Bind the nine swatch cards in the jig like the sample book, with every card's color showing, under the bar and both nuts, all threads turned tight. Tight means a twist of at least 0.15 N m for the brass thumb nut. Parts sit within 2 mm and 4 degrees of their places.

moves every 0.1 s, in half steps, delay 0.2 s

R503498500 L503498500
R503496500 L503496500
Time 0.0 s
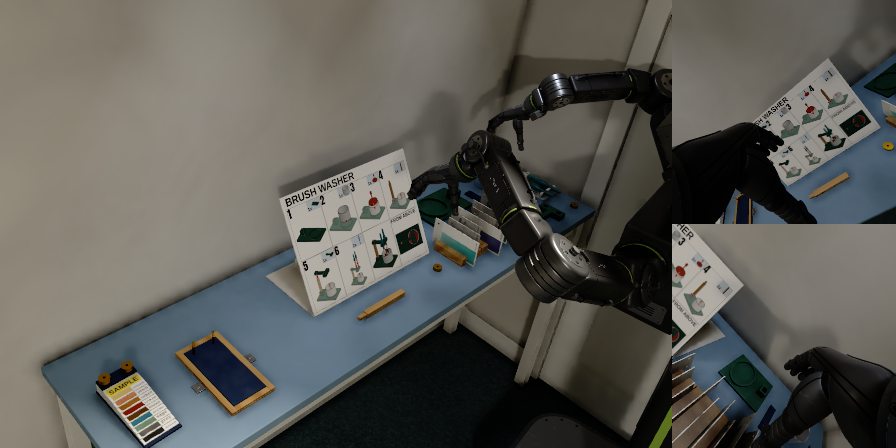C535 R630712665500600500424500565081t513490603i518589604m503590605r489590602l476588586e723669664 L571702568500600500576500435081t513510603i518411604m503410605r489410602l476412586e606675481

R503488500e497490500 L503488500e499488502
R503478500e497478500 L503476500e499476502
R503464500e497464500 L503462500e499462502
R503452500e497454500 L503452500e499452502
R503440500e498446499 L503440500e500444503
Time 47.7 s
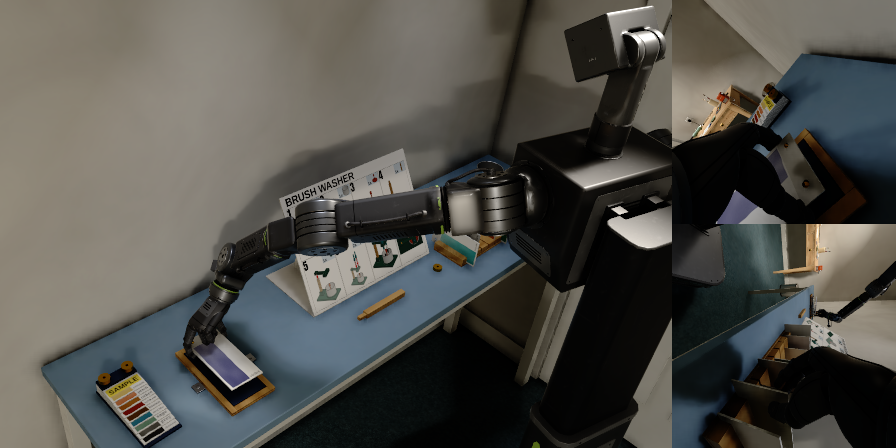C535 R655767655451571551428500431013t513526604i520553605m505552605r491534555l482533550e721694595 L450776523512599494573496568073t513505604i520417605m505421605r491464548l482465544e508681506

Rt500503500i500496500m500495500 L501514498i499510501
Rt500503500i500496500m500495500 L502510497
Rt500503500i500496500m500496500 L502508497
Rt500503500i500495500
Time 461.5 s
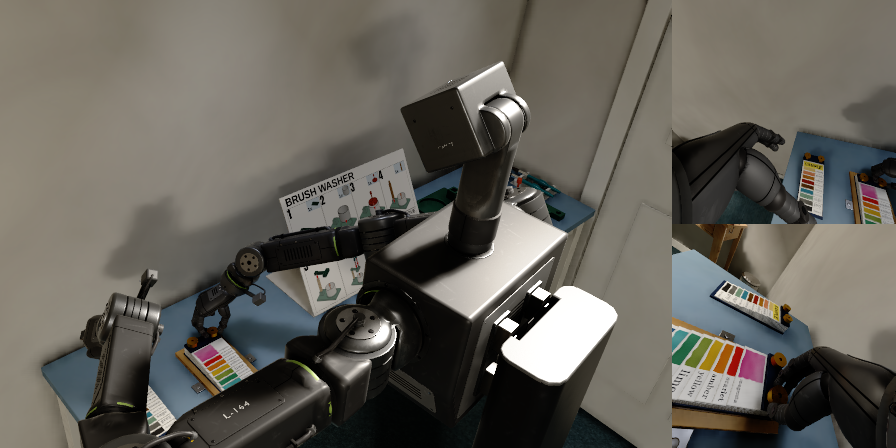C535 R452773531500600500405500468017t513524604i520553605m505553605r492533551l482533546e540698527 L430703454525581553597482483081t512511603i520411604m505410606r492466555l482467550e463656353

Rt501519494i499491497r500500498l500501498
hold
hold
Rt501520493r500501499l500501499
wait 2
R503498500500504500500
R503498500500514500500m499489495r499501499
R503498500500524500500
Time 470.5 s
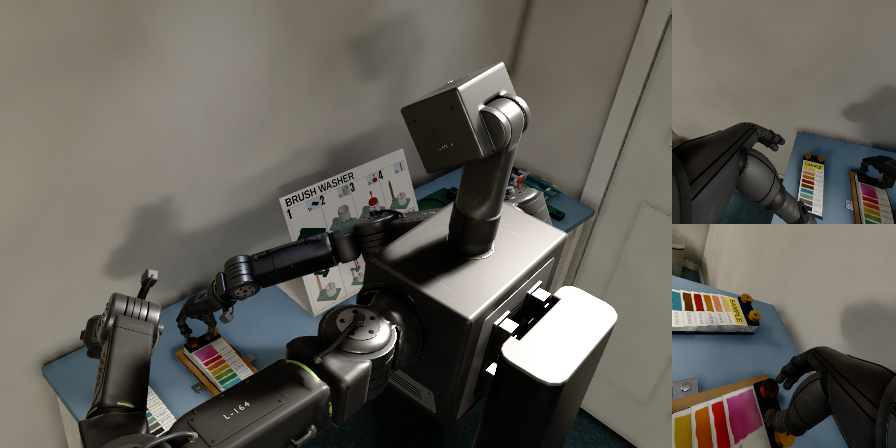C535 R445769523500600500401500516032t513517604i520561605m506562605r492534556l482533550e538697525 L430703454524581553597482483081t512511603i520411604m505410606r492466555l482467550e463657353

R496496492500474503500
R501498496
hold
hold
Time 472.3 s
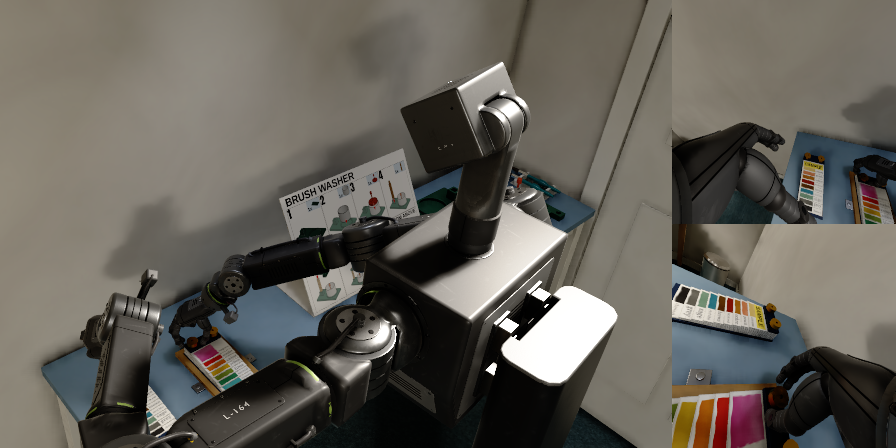C535 R443773521501600499400501494032t513517604i520561605m506562605r492534556l482533550e533697518 L430703454524581553597482483081t512511603i520411604m505410606r492466555l482467550e463657353

Rt500504500i500495500m500495500
hold
Rt500503500i500495500m500495500
Rt500503500i500495500m500495500
Rm500495500
Rt500503500i500495500m499500500
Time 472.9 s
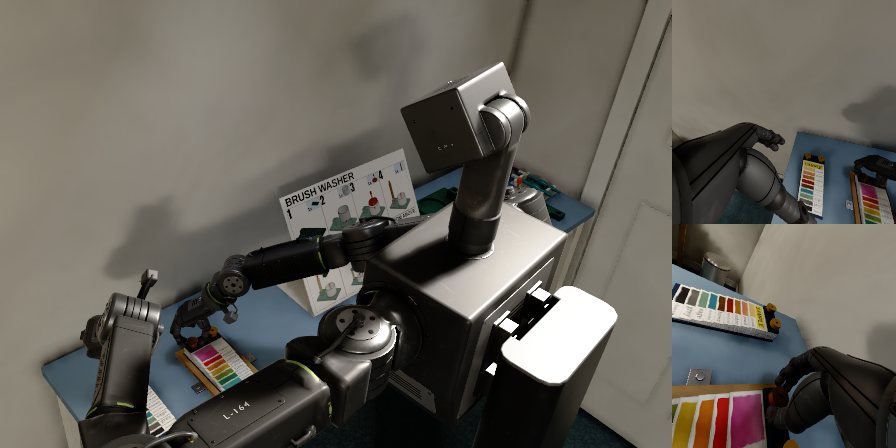C535 R443773521501600499400501494023t513521604i520556605m506557605r492534556l482533550e533697518 L430703454525581553597482483081t512511603i520411604m505410606r492466555l482467550e463657353

Rt500498501i500495500
Rt499500500i500499500m500498499
R504498501t501511497i499496498m500493498r500500498l500500499
Rt502520494i498492496m500489496l500500498
Rt501516495i498492497m500491497r500500497l501500498
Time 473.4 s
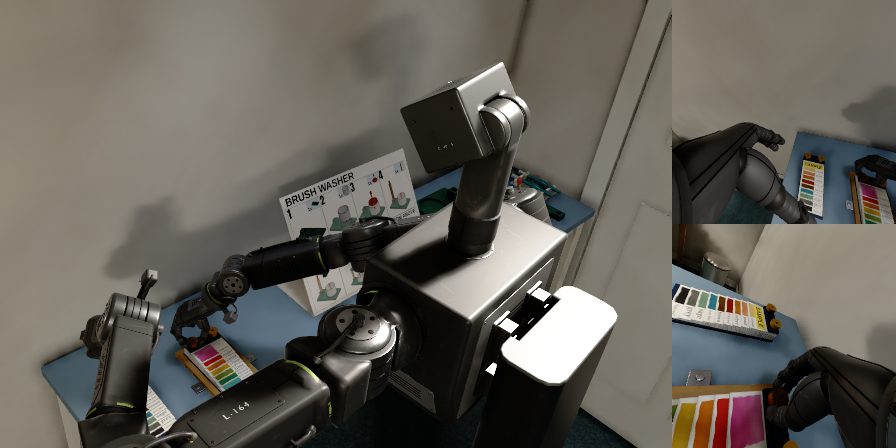C535 R442773521501600499400501494020t513521605i521552606m505555605r492534556l482533550e532697518 L430703454525581553597482483081t512511603i520411604m505410606r492466555l482467550e463657353

Rt501518494i498492497m499490496l501500498
Rr500500498l501500498
Rt502519494r500500498l500500498
Rt502520493i499491497m500489495r500500498l500500498
Rt502523492i499490497m500488495r500500498l500500498
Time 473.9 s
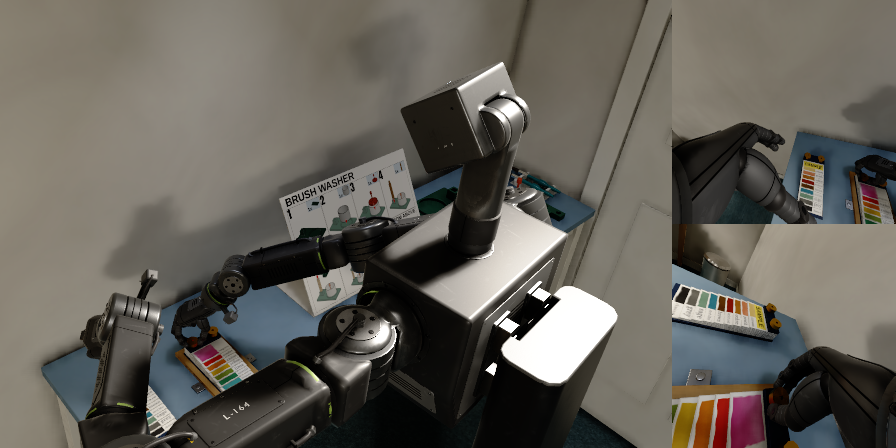C535 R443773521501600499400501494016t512523604i519551605m505553605r492534552l483533547e532697518 L430703454524581553597482483081t512511603i520411604m505410606r492466555l482467550e463657353

Rt503525490i498488496m500486494r500500498
Ri498489496r500500498l500501499
Rr500500498l500501499
Rt502525490
hold
Rr500501499l500501499
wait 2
R504498501502506501500
R504498501502516501500r499501499l500501500
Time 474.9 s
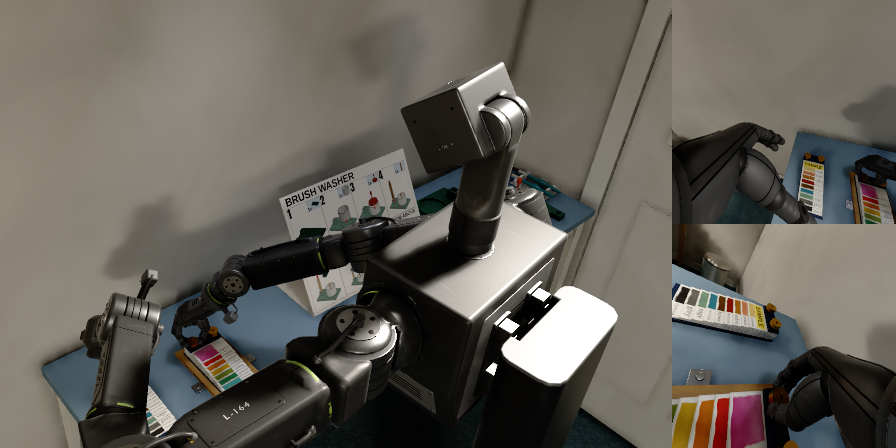C535 R443773521501600499400500494016t513524604i520550605m506553605r492535548l482534543e532697518 L430703454525581553597482483081t512511603i520411604m505410606r492466555l482467550e463657353

R504498501500526500500
R504498501500532500500
R504498501500534500500
R504498501502534501500
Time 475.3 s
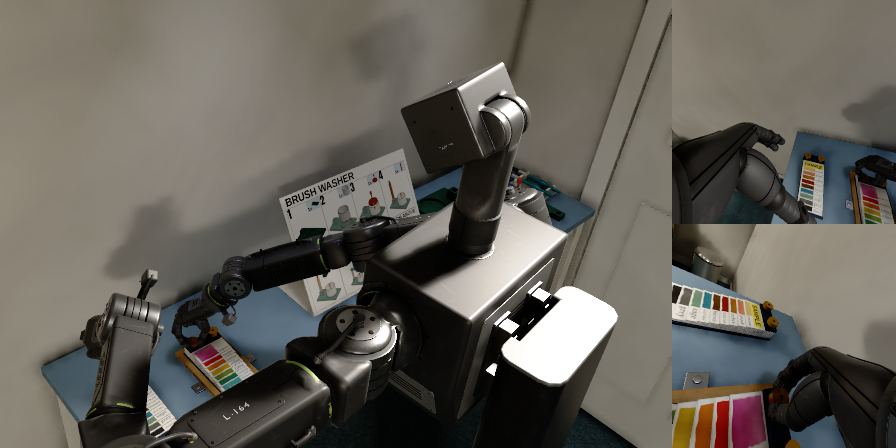C535 R443773521500600500400500501016t512524604i520550605m506553605r491536547l482535543e533697519 L430703454524581553597482483081t512511603i520411604m505410606r492466555l482467550e463657353

R503498502500534500500
R503498502500534500500
R504498501500534500500t505525490i498490496m498485492
R504498501500534500500
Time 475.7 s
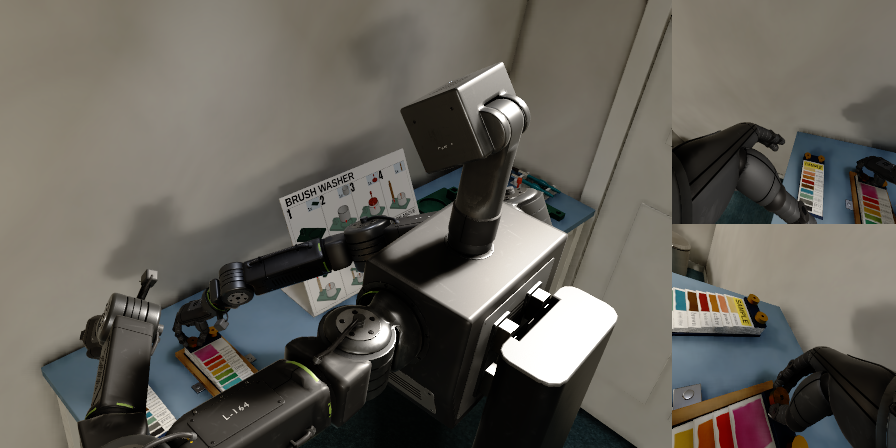C535 R443773521500600500402500518016t511524604i520550605m506554605r491536547l482535543e534697519 L430703454525581553597482483081t512511603i520411604m505410606r492466555l482467550e463657353

R504498501500534500500
R504496501500534500500e488496483
R503496500502534501500
R503496502502532501500t508525490m501486494
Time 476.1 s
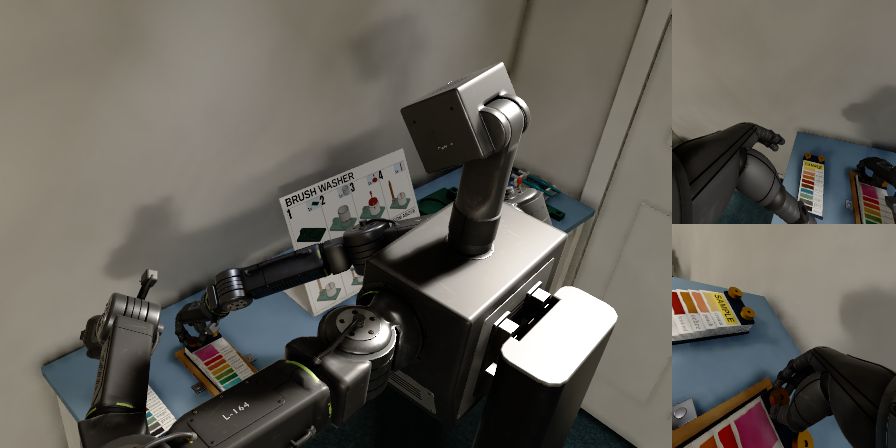C535 R443773522500600500408500539015t510524604i521550605m503553604r491536547l482535543e533698518 L430703454525581553597482483081t512511603i520411604m505410606r492466555l482467550e463657353

R504498501502530501500
R504498501500522500500
R504498501500516500500
R504498501500514500500
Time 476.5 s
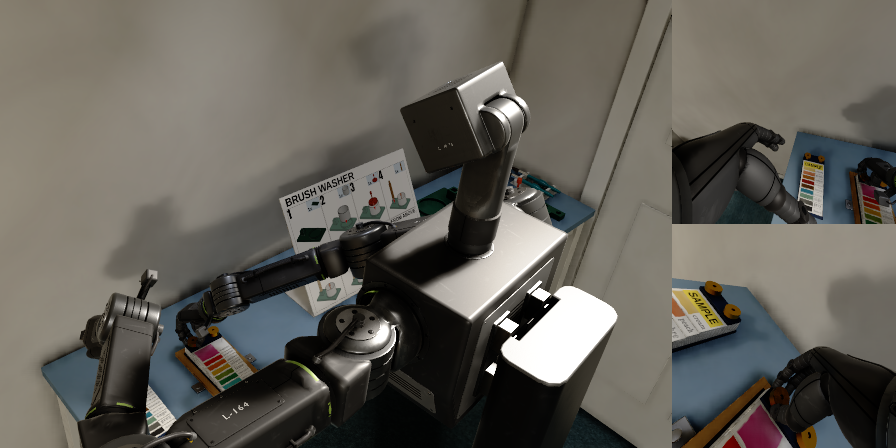C535 R443773522500600500417500555015t510524604i521550605m503553605r491536547l482535543e532698515 L430703454524581553597482483081t512511603i520411604m505410606r492466555l482467550e463656353

R504496501500512500500
R504496501500512500500
R504498501500512500500
R504498501500512500500t509525490i497489496m501486493
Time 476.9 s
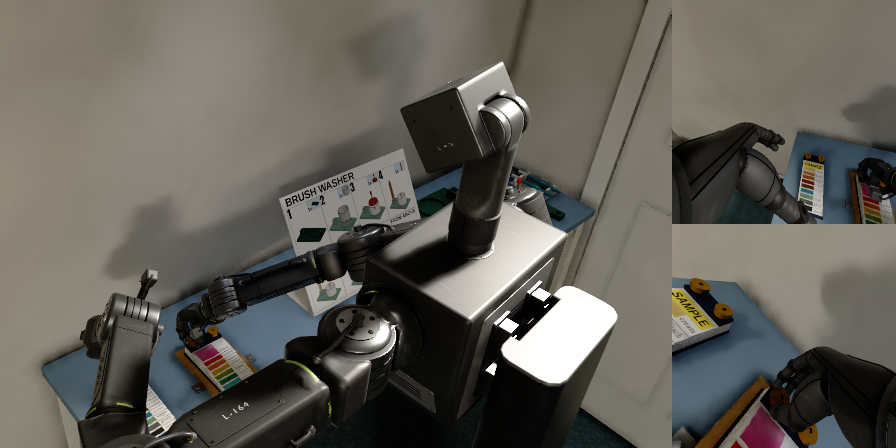C535 R443773522500600500421500562015t510524604i521550605m503553605r491536547l482535543e531698513 L430703454525581553597482483081t512511603i520411604m505410606r492466555l482467550e463656353

R504498501500512500500
R504496501500512500500
R503498500500512500500
R504498501500512500500
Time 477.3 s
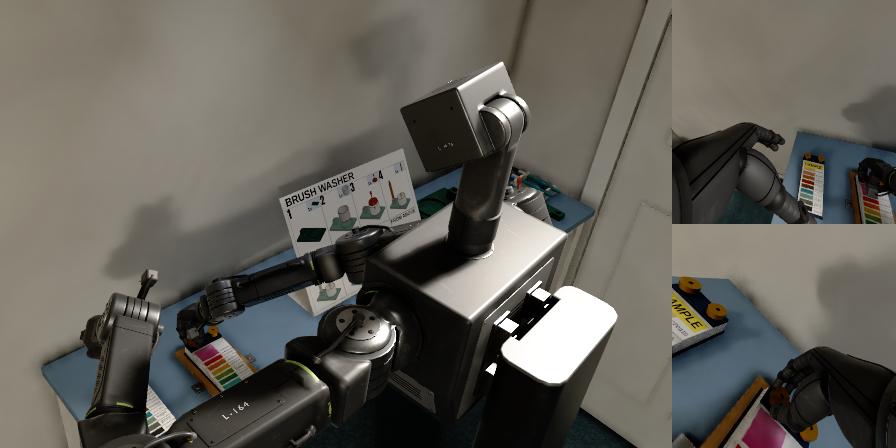C535 R443773522500600500426500567015t510524604i521550605m504553605r491536547l482535543e530698511 L430703454525581553597482483081t512511603i520411604m505410606r492466555l482467550e463656353

R504496501500510500500
Rt510525490
hold
hold
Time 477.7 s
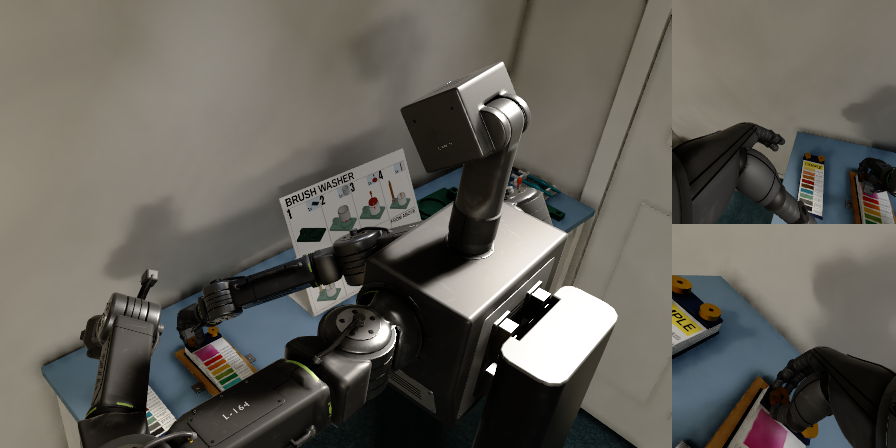C535 R443773522500600500430500572015t510524604i521550605m504553605r491536547l482535543e529697509 L430703454525581553597482483081t512511603i520411604m505410606r492466555l482467550e463656353

Rt508519494i497491497m500489495
Rt503507499i499497499m500496499
Rt500499500i500501500m500501500
Rt500499500m500501500
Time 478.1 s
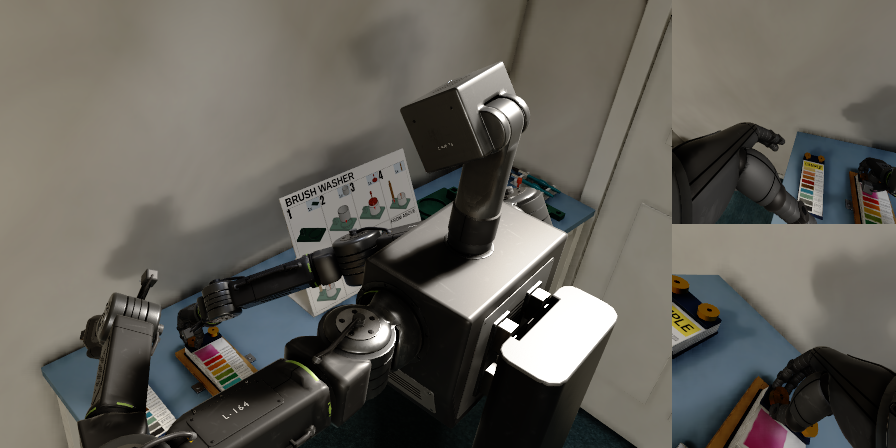C535 R443773522500600500431500572015t510524604i521550605m504553605r491536547l482535543e528697509 L430703454525581553597482483081t512511603i520411604m505410606r492466555l482467550e463656353

Rt500499500i500502500m500502500
Rt501498500i500502500m500502500
Rt501495500i500508500m500505500r500499501l500499501
Rt502494500i500510500m501506500r500499504l500500502
Rt502497500i499509500r500499503l500499503
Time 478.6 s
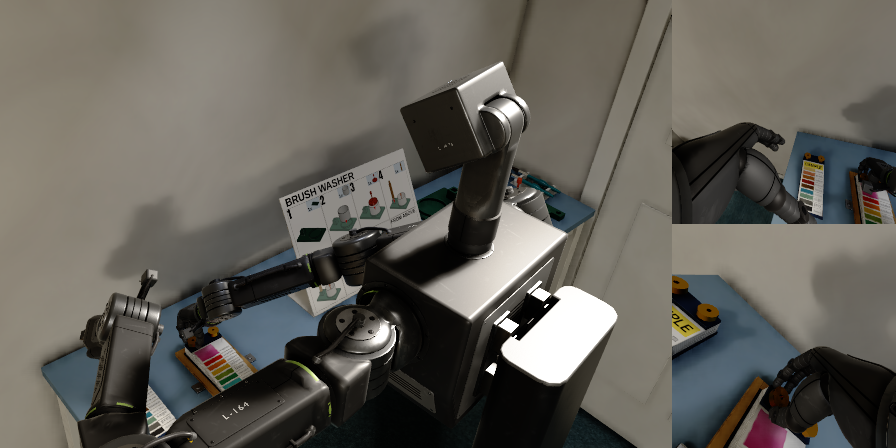C535 R443773522500600500431500573021t510521604i521553605m504556605r491536547l482535543e528697509 L430703454524581553597482483081t512511603i520411604m505410606r492466555l482467550e463656353

Ri499503500m501502500r500499506l501498505
hold
Rl500500502
Rr500500502l500500501
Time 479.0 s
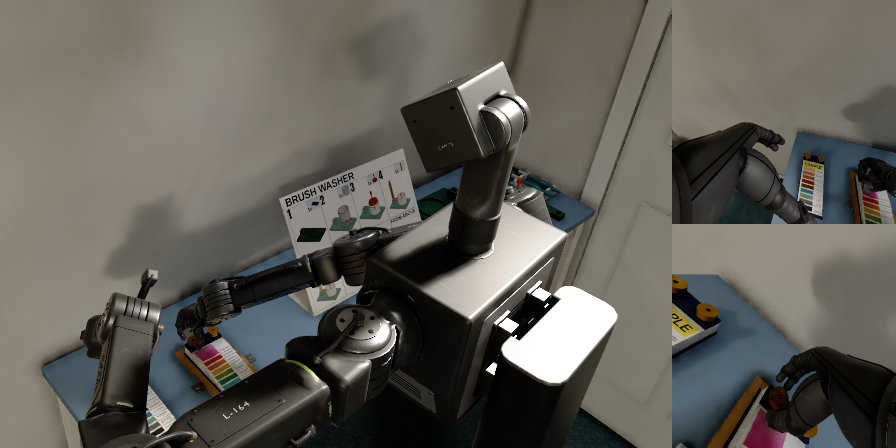C535 R443773522500600500431500573033t512517604i521563605m505562605r491534551l482534546e528697509 L430703454525581553597482483081t512511603i520411604m505410606r492466555l482467550e463656353

Rl500500501
Rl501499502
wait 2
R503498500500496500500
R503498500500488500500
R504498501500478500500
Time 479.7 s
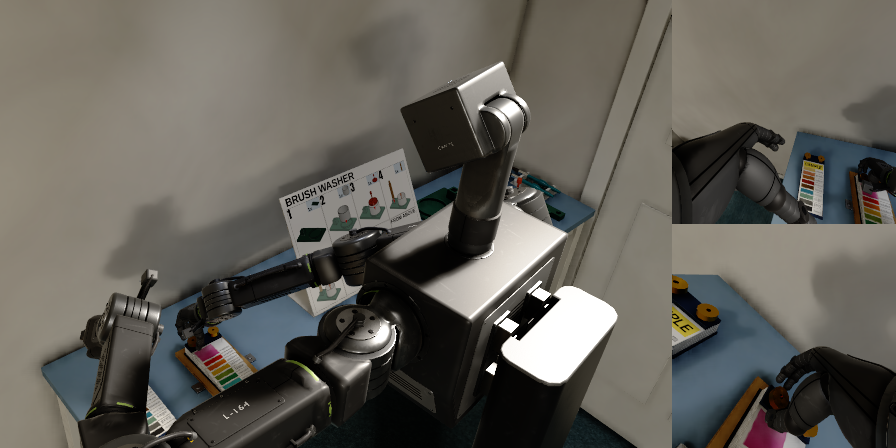C535 R443773522500600500431500573032t512517604i520562605m505562605r491534555l482532550e528697509 L430703454525581553597482483081t512511603i520411604m505410606r492466555l482467550e463656353

R506498499500466500500
R506498499500454500500
R504498501499446502500
R504498501499442502500
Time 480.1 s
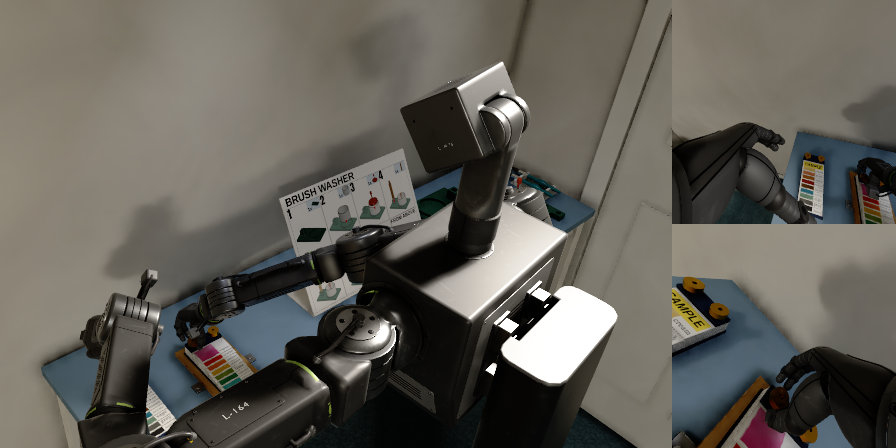C535 R443773522501600500424500565032t512517604i520562605m505562605r491534555l482532550e530698512 L430703454525581553597482483081t512511603i520411604m505410606r492466555l482467550e463656353

R504498501499442502500e510492530
R503498500499440502500
R503498500499442502500
R503496500499446502500
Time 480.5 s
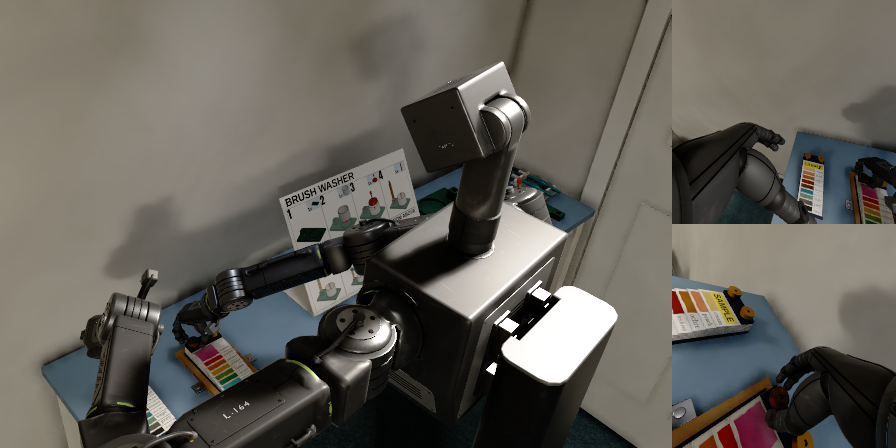C535 R443773522500600500406500533032t512517604i520562605m505562605r491534555l482532550e533698518 L430703454525581553597482483081t512511603i520411604m505410606r492466555l482467550e463656353

R503496500499452502500
R504496501502464501500
R504496501500474503500
hold
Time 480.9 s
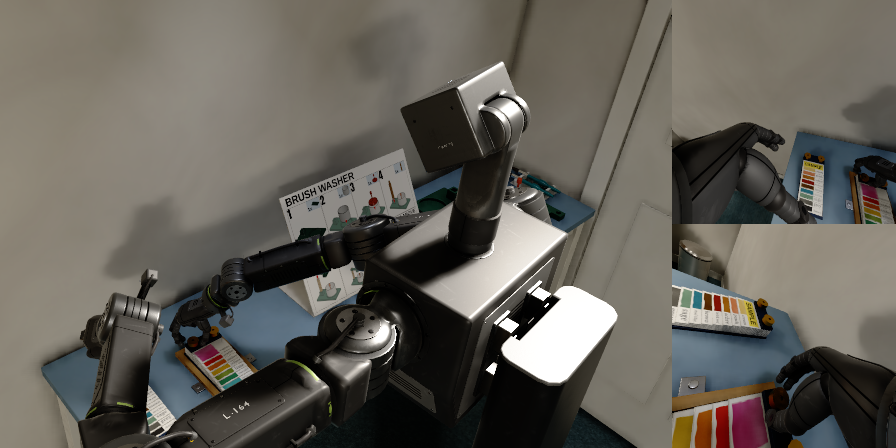C535 R443773522500600499400500503032t512517604i520562605m505562605r491534555l482532550e533696519 L430703454525581553597482483081t512511603i520411604m505410606r492466555l482467550e463656353

R504498498
R504498498500498500500
hold
hold
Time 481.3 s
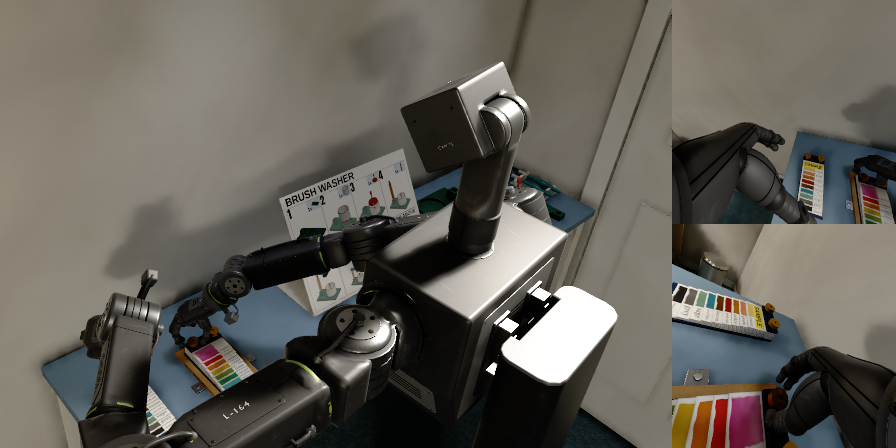C535 R442773522499600500400499494032t512517604i520562605m505562605r491534555l482532550e533697519 L430703454524581553597482483081t512511603i520411604m505410606r492466555l482467550e463656353

hold
R506496499
hold
R507496500501500498500
hold
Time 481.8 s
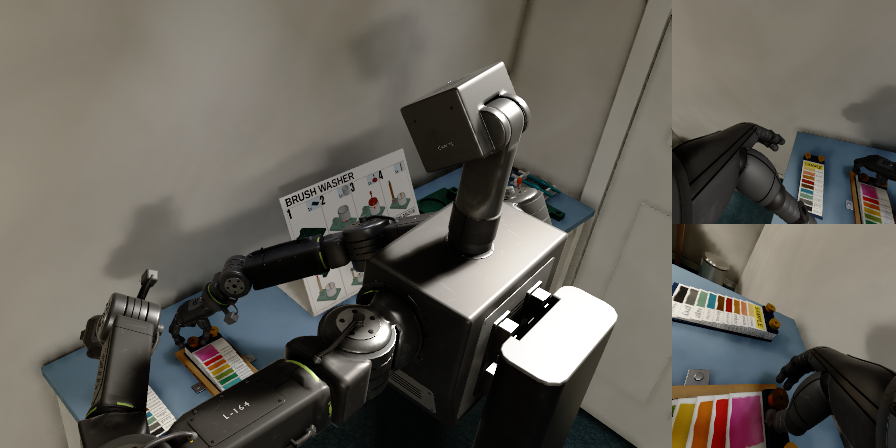C535 R443773522499600500400499494032t512517604i520562605m505562605r491534555l482532550e533697519 L430703454525581553597482483081t512511603i520411604m505410606r492466555l482467550e463656353

R507498500
hold
hold
hold
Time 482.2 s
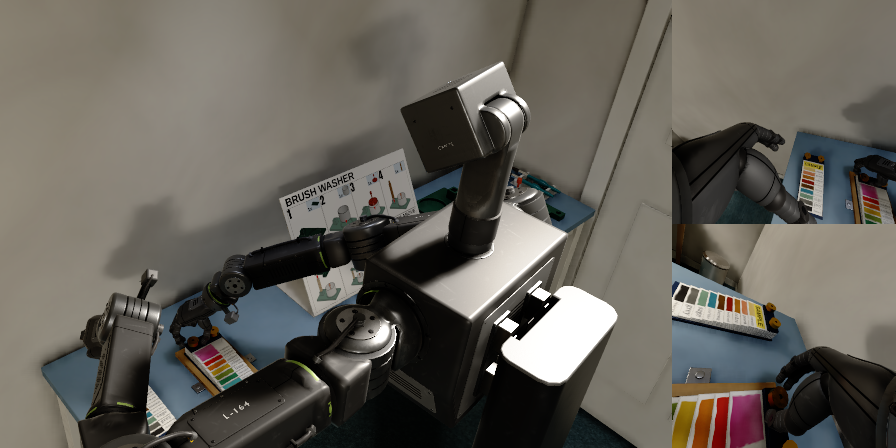C535 R443773522500600500400500494032t512517604i520562605m505562605r491534555l482532550e533696519 L430703454525581553597482483081t512511603i520411604m505410606r492466555l482467550e463656353

Rt501502500i500497500m500497500
Rt501504500i500495500m500495500
Rm500495500
Rt500504500i500495500m500495500
Rt500503500i500495500m500495500
Rt500503500i500495500m500495500
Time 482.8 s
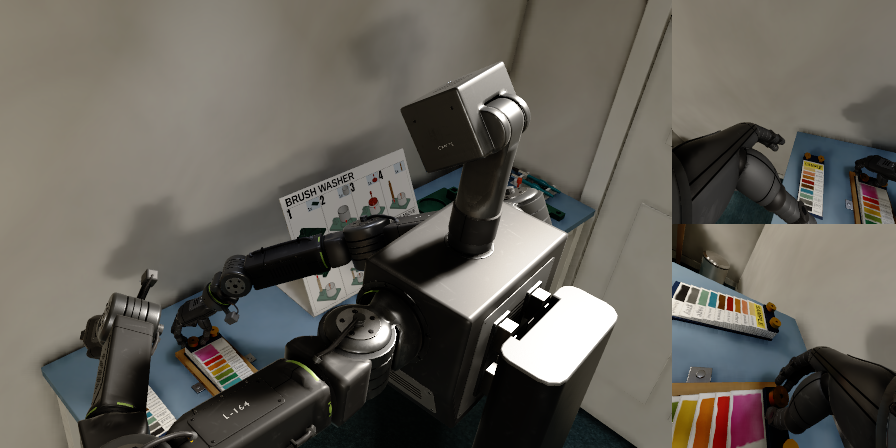C535 R443773522500600500400500494025t513520604i520558605m505557605r491534555l482532550e533696519 L430703454525581553597482483081t512511603i520411604m505410606r492466555l482467550e463656353

Rt500503500m500500499
Rt500504499i499497499m500497498
Rt501515496i498493497m500492496r500500498l500500498
Rt502523492i498488496m500487495
Rt502518494i498490497m500490496r500500497l501500498
Rm499490496l501500498
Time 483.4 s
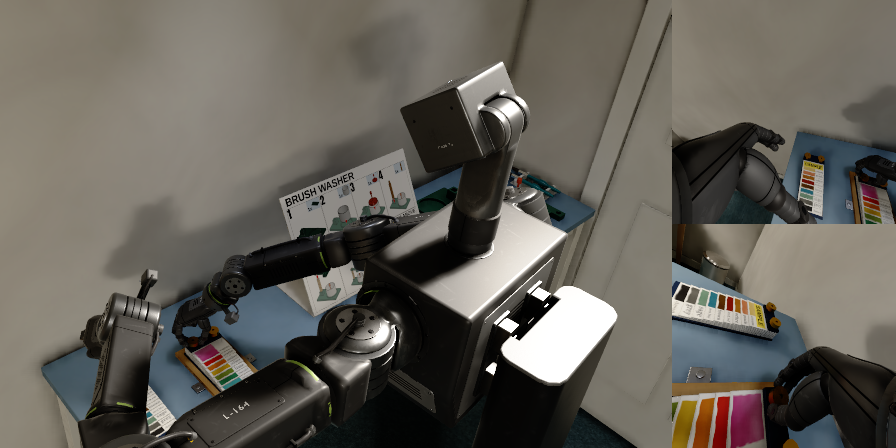C535 R443773522500600500400500494018t513523604i520554605m505554605r491534555l482533550e533696519 L430703454525581553597482483081t512511603i520411604m505410606r492466555l482467550e463656353

Rr500500498
Rr500500498l500500498
Rr500500498l500500498
Rt503520493i498489496m500489496r500500498
Rt503523491i498487495m500488495r500500498l500501498
Rt503525490i498486495m500487494r500501498
Rr500501498
Rl500501499
Rt503522492i498489496m501488495r500501499
